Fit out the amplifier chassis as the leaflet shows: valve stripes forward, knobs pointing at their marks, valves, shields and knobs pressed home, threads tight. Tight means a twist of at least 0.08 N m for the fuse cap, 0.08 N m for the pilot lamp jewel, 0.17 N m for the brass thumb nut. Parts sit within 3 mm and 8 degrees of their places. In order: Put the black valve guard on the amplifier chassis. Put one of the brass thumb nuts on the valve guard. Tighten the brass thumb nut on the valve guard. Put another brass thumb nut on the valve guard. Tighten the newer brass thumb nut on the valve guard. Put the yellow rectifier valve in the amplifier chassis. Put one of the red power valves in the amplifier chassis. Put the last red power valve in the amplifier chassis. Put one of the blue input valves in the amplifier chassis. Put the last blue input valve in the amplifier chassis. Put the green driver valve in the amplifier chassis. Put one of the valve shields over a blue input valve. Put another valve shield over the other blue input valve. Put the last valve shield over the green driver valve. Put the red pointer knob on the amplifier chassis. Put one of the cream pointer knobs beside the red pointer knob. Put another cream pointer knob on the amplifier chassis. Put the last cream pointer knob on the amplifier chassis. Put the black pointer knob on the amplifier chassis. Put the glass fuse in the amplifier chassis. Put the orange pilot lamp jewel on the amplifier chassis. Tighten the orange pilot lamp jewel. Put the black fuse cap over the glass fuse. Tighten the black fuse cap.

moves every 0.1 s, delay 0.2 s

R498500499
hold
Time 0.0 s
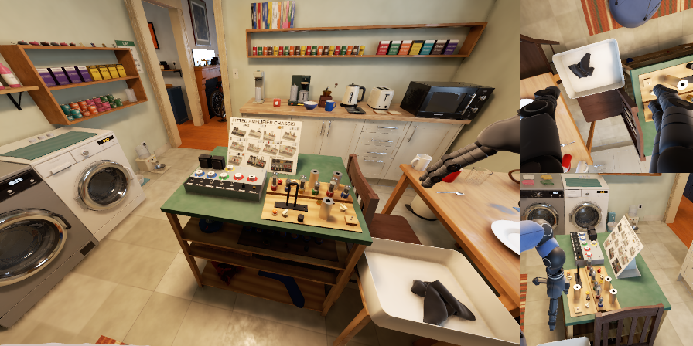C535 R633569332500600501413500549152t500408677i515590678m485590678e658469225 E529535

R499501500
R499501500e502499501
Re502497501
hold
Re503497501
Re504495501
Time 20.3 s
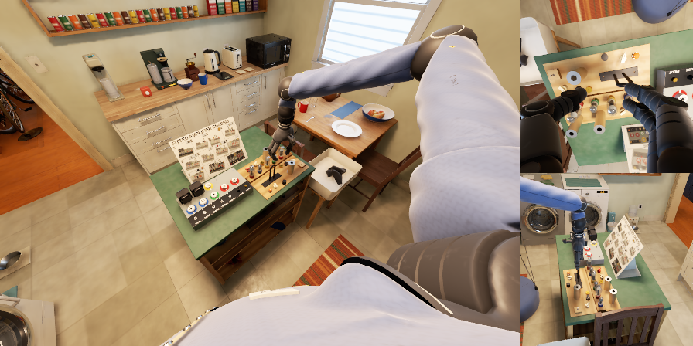C549 R529664427501600501412501453061t500456676i515539678m485539678e617534373 E483549

R491503495
R496501497
hold
hold
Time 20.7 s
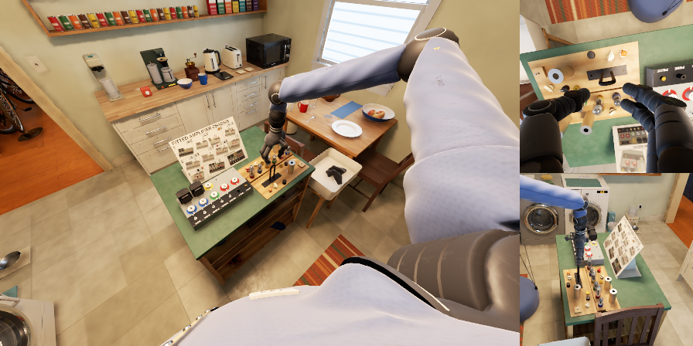C549 R521666424500600500412500453053t500461676i515537677m485537677e612535376 E483549

hold
hold
R502501499
R504501499
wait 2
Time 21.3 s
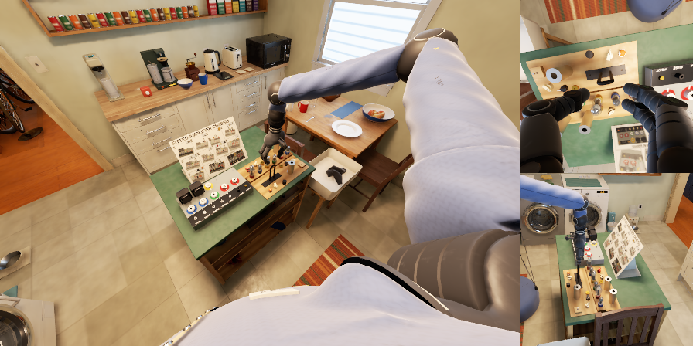C549 R520667423500600500412500453056t500460676i515538678m485538678e611535376 E483549

hold
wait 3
R502506499
R501512499
R501520500
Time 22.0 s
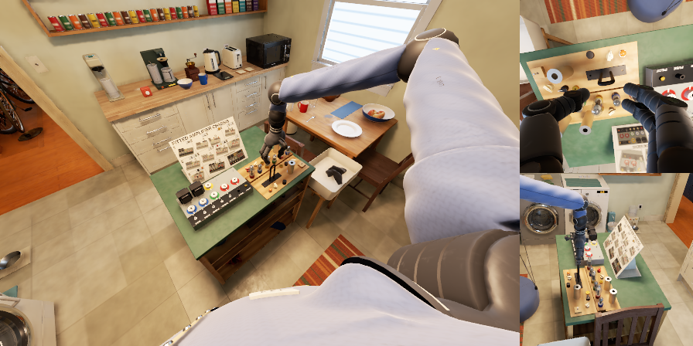C549 R520667423500600500412500453056t500460676i515538678m485538678e612535376 E483549

R501527501e478514510
R502530501500500500500e478517510
R502529499e480519509
R501525498
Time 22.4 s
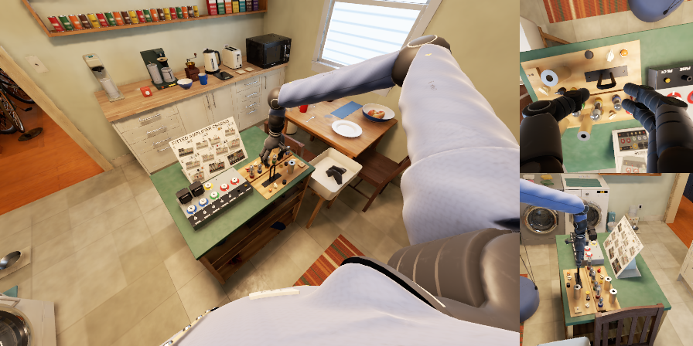C549 R520674424500600500412500453056t500460676i515538678m485538678e610539377 E483549

R501519499
R502512499
R502508499
hold
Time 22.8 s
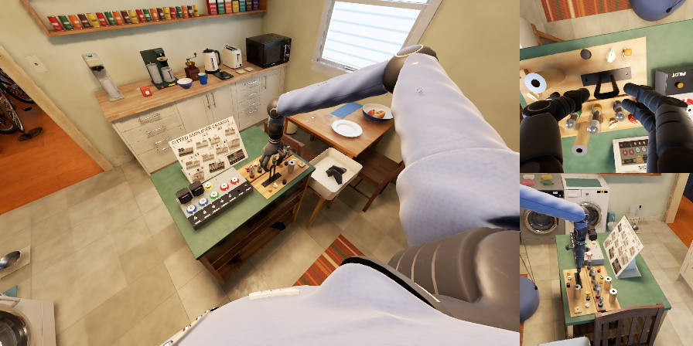C549 R520684424500600500412500453056t500460676i515538678m485538678e607545378 E483549

hold
hold
hold
hold
hold
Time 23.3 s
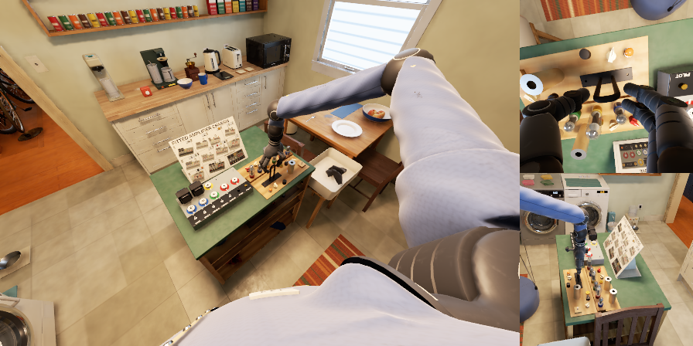C549 R520686424500600500412500453056t500460676i515538678m485538678e607546378 E483549

Rt500508500i500492500m500492500
Rt500511500i500489500m500489500
Rt500511500i500489500m500489500
Rt500501500i500499500m500499500
Rt500504499i500497499m500498499
Rt500510497i500492498m500494498
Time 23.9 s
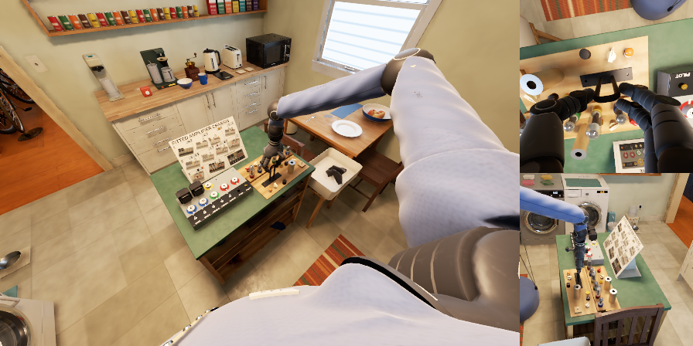C549 R520686424500600500412500453037t500470676i515530678m485528678e607546378 E483549

Rt500514496i500490498m500491498
Rt500512496i500490497
R501500499t500512497i500486497m500494499
R501498499
R501495499i500485496m500497499
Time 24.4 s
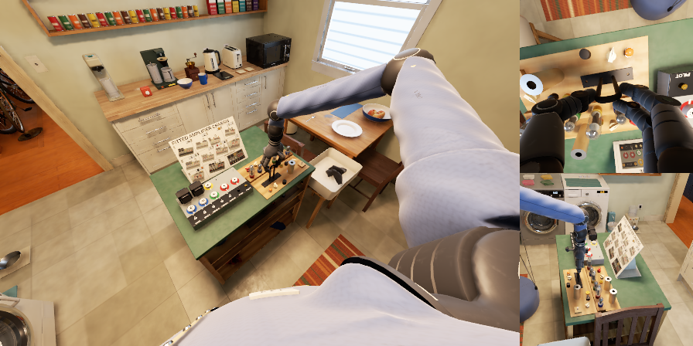C549 R520686424500600500412500453031t500473676i515530678m485521676e607546378 E483549

R502492499t500512497i500483496m500497500
R502492499
hold
R501498500t500513496i500481495m500498500
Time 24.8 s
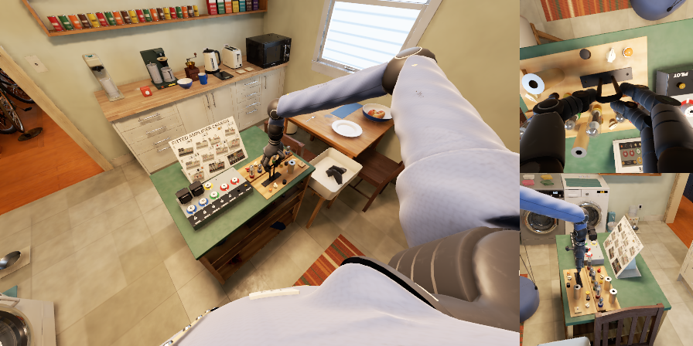C549 R520684424500600500412500453028t500474676i515531678m485517675e608545378 E483549

hold
hold
hold
R502503499
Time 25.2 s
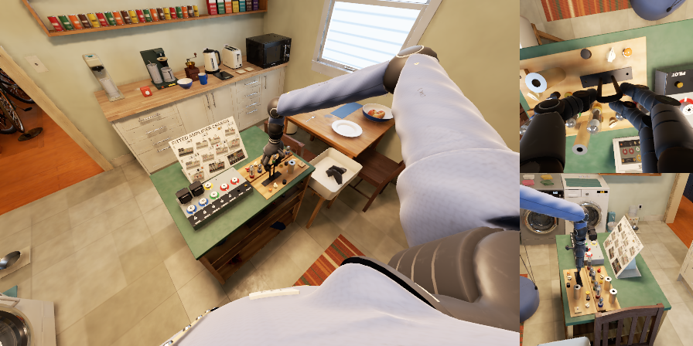C549 R520683424500600500412500453026t500475676i515532679m485515675e608544378 E483549

R502506499
R502508499
R501507499
hold
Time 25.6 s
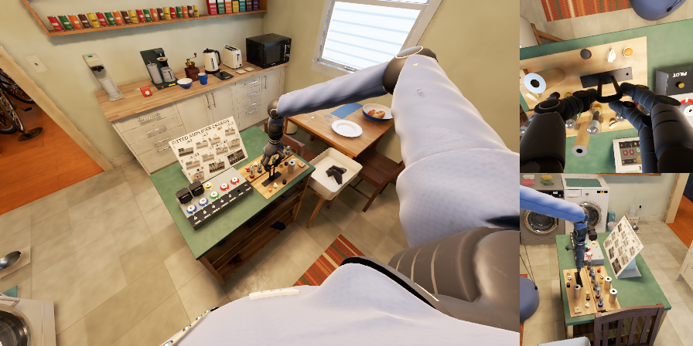C549 R520684424500600500412500453026t500475676i515532679m485515675e608545378 E483549

hold
hold
R502502499t500509497i500485496
Rt500503499i500495499
Rt500499500i500501500m500501500
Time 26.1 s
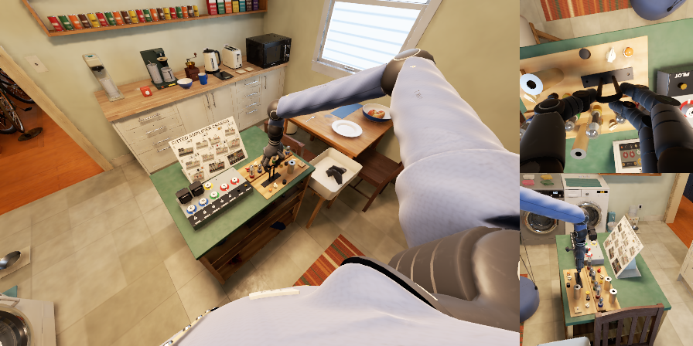C549 R520686424500600500412500453026t500474676i515531679m485515675e608546378 E483549

Rt500498500i500502500m500502500
Rt500497500i500503500m500504500
Rt500496500i500504500m500505500
Rt500489500i500511500m500519502
Rt500490500i500507499m500519502
Ri500502499m500515502
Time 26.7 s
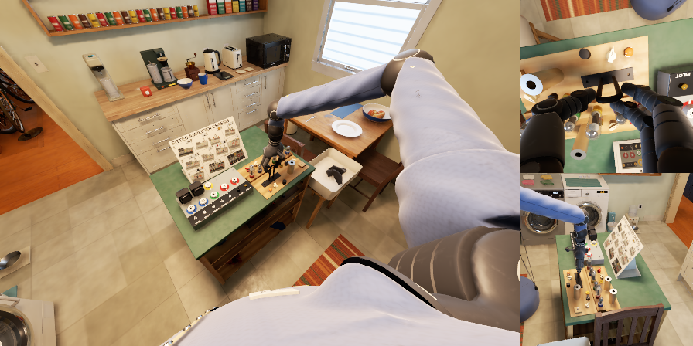C549 R520686424500600500412500453034t500470677i515535679m485518675e607546378 E483549

Rt500497500i500498499m500508501
hold
Ri500498500
hold
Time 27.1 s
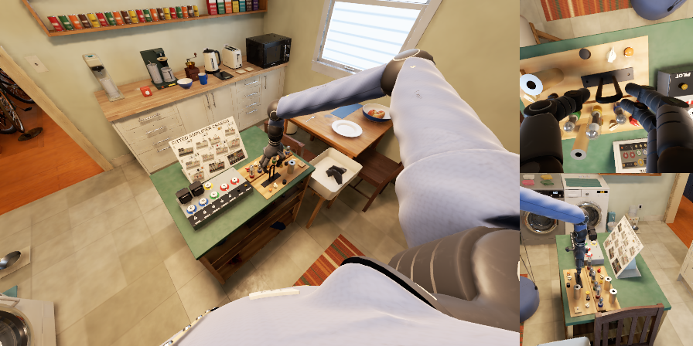C549 R520686424500600500412500453056t500460677i515541678m485537678e607546378 E483549

hold
R502494499
R502486499e485492505
R501475499
R501468500
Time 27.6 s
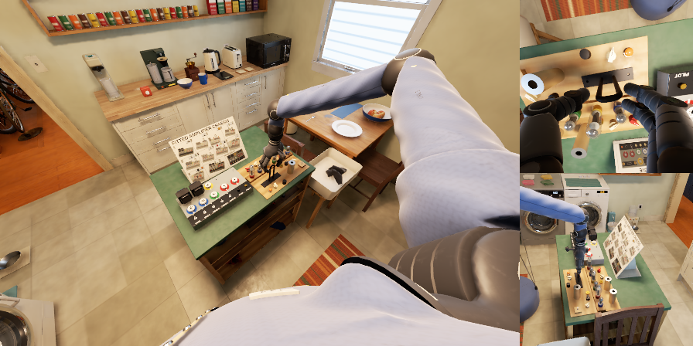C549 R520684424500600500412500453056t500460677i515539678m485538678e608546378 E483549

R502469500
R502473500
R501482499
R501489499
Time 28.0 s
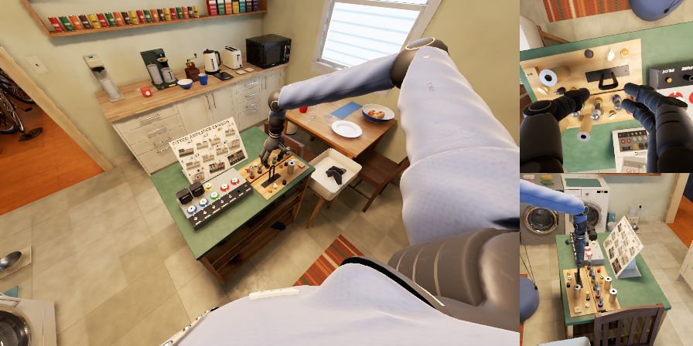C549 R520673424500600500412500453056t500460677i515539678m485538678e610540377 E483549

hold
R502499500
hold
hold
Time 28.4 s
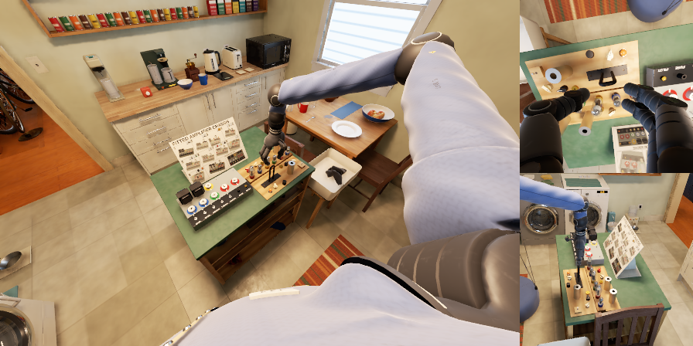C549 R520669424500600500412500453056t500460677i515539678m485538678e611537376 E483549

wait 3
R501505499
R500510499
R500519498500499500500e478510509
R500525498
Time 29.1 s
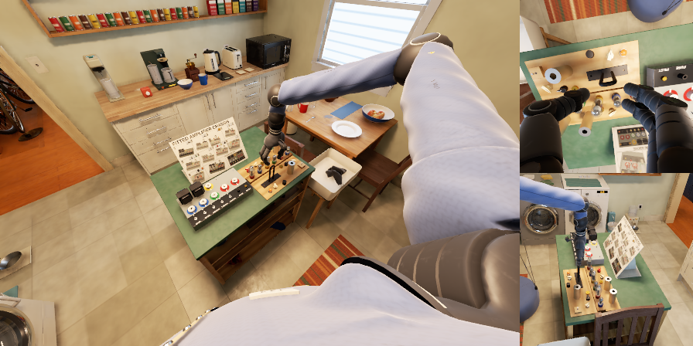C549 R520670424500600500412500453056t500460677i515539678m485538678e611538376 E483549

R500528498500499500500
R501526499
R501523499
R502518499
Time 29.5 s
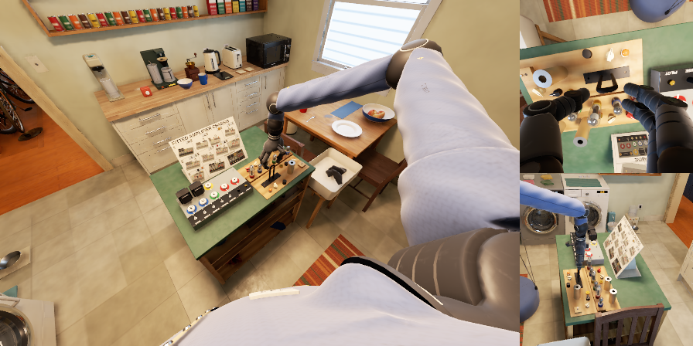C549 R519679424501600499412500452056t500460677i515539678m485538678e608541378 E483549

R502512499
R502507499
R501504499
hold
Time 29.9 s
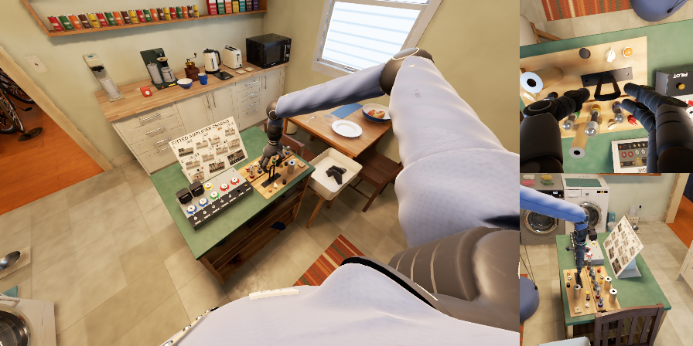C549 R519686424500600499412500452056t500460677i515539678m485538678e607546378 E483549

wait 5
Rt500508500i500492500m500492500
Rt500512500i500488500m500488500
Rt500512500i500488500m500488500
Rt500502500i500499500m500499500
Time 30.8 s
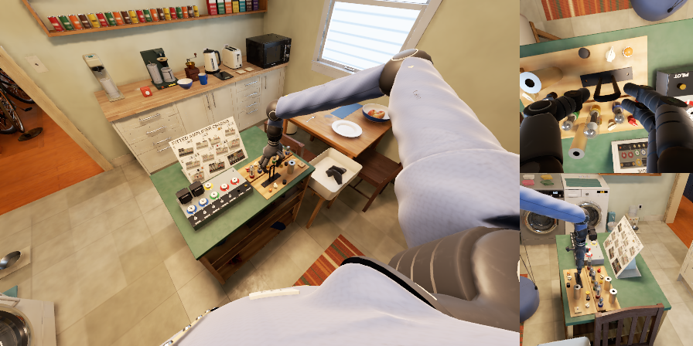C549 R519686424500600500412500452053t500462677i515537678m485537678e606546379 E483549

Rt500504498i500497499m500499499
Rt500510496i500492497m500495498
Rt500513496i500489497m500491498
Rm500493498
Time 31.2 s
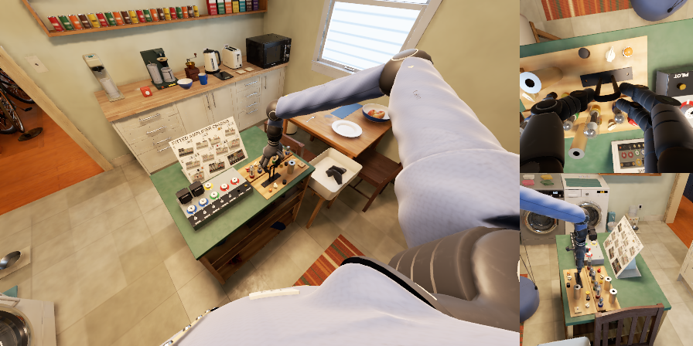C549 R519686424500600500412500452036t500471676i515530678m485528677e606546379 E483549

R502499499t500513497i500486497m500494499
R502497499
R501495499i500484496
R501492499t500512496i500482495m500497499
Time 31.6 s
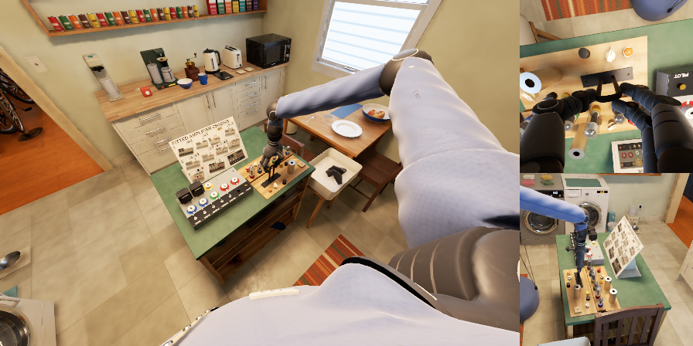C549 R519686424500600500412500452029t500474676i515531678m485519675e607546378 E483549

R502493499
R502496499
R502498499
hold
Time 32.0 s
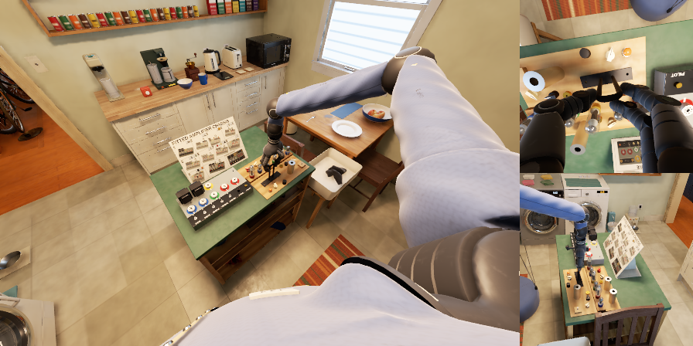C549 R519684424500600500412500452027t500474676i515532679m485516674e607545378 E483549

hold
R501493499e485498505
R501484499e487491504
R501469500e489485503
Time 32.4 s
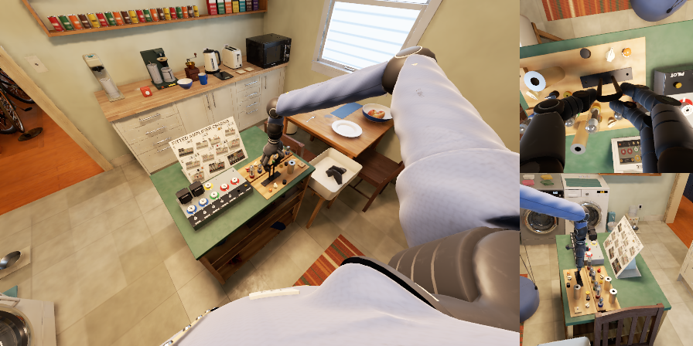C549 R519683424500600500412500452027t500474676i515532679m485516674e607545378 E483549

R501456500e493478501
R499445499e492473500
R494441498e484472502
R476447499e468476508
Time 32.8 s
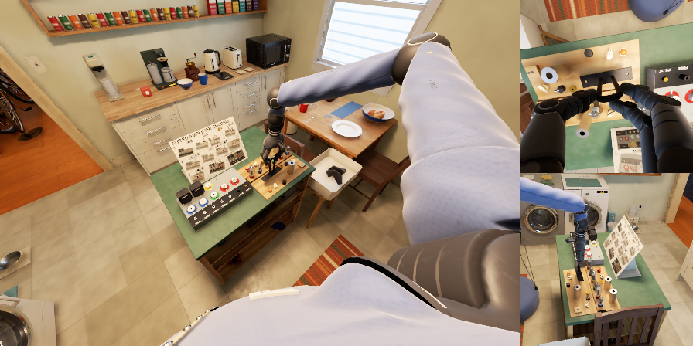C549 R519669424500600500412500452027t500474676i515532679m485516674e610538376 E483549

R457460499e452482514
R442478498e436491519
R436490498e429498520
R435497497500501500500e427503518
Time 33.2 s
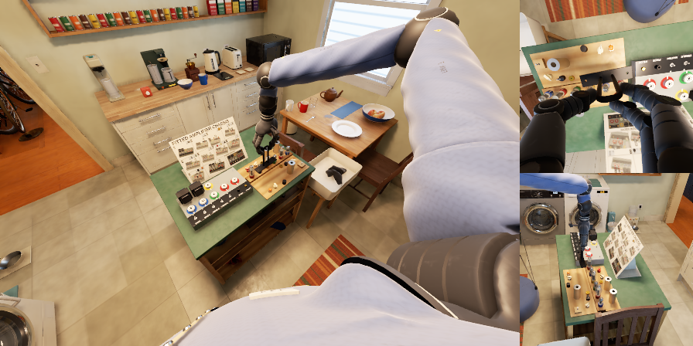C549 R506649424500600500412500452027t500474676i515532679m485516674e604526377 E483549

R436498496500501500500e426505515
R437498495e424507512
R436498496e423509509
R437503497501501501500e424512506
